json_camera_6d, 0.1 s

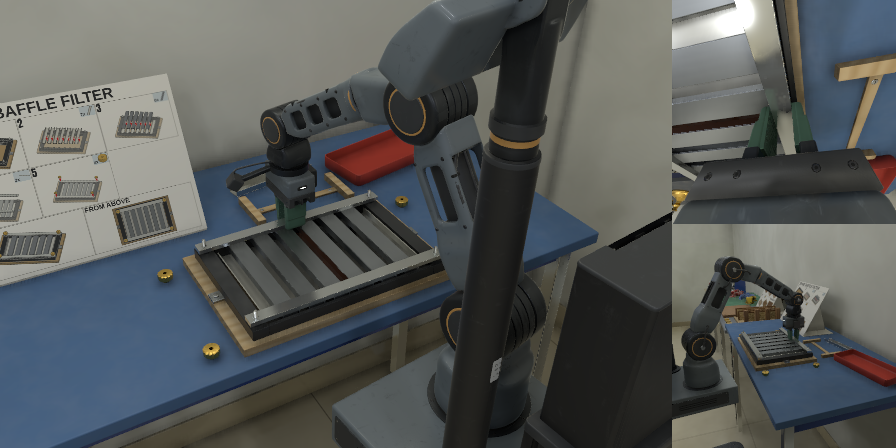R -83 -14 1325, 0 83 55, -51 -48 72, 21. Base. Camera 766, 1 -83 -56
{"arm": {"position": [-0.083, -0.014, 1.325], "rotation": [-0.863, 0.279, -0.422, -0.506, -0.479, 0.718], "gripper": 0.021}, "base": [0.000, 0.000, 0.000]}

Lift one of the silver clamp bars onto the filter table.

{"arm": {"position": [-0.082, -0.023, 1.319], "rotation": [-0.861, 0.281, -0.424, -0.509, -0.477, 0.717], "gripper": 0.000}, "base": [0.000, 0.000, 0.000]}
